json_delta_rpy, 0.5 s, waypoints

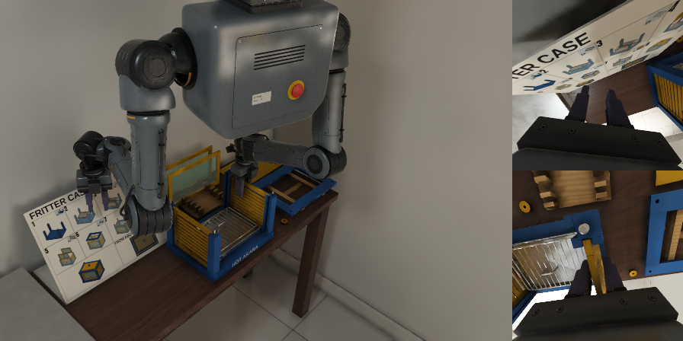R 277 -194 142, -1 0 -100, 25 -97 0, 26. L 310 310 249, 0 0 -100, -34 -94 0, 32. Base. Camera -856 624 1195, 65 -50 -57, -57 -82 7

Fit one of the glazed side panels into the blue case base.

{"right": {"position": {"x": 35.0, "y": 20.7, "z": 91.0}, "rotation": {"roll": -0.1, "pitch": -0.3, "yaw": 14.6}}, "left": {"position": {"x": 0.1, "y": -0.7, "z": -0.1}}}
